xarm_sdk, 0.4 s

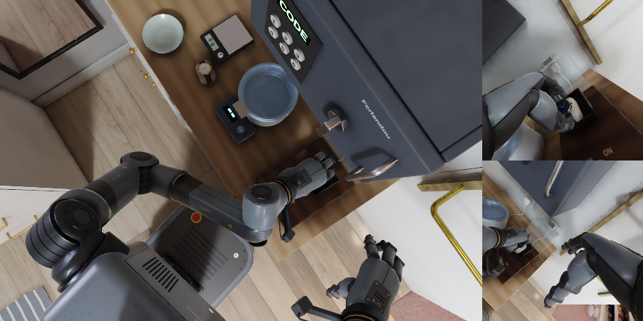R 386 -202 1208, 0 0 -100, 100 0 0, 96, tips 17 -13 122, 29 106 123, 6 107 125, -18 107 121. L 502 -61 978, 28 -7 -96, -93 25 -29, 46, tips 17 -15 124, 26 -78 125, 6 -78 124, -15 -78 121. Camera 339 35 1906, 7 7 -100, 68 -73 0
right.set_servo_cartesian([385.9, -201.6, 1207.9, -180.0, 0.0, 89.9])
right.set_gripper_position(850)
right.move_thumb(16.8, -12.7, 121.9)
right.move_index(29.1, 106.0, 123.5)
right.move_middle(5.6, 107.0, 124.6)
right.move_ring(-18.0, 106.8, 121.1)
left.set_servo_cartesian([501.9, -61.2, 977.6, -163.3, 0.0, -104.8])
left.set_gripper_position(405)
left.move_thumb(16.8, -15.4, 123.5)
left.move_index(26.3, -77.6, 124.8)
left.move_middle(5.6, -77.8, 124.4)
left.move_ring(-15.4, -78.2, 120.7)

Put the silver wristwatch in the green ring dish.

left.set_servo_cartesian([501.7, -61.3, 977.8, -163.3, 0.0, -104.9])
left.set_gripper_position(189)
left.move_thumb(16.8, -28.6, 123.6)
left.move_index(25.2, -65.8, 124.9)
left.move_middle(5.6, -64.5, 124.5)
left.move_ring(-14.3, -65.4, 120.8)
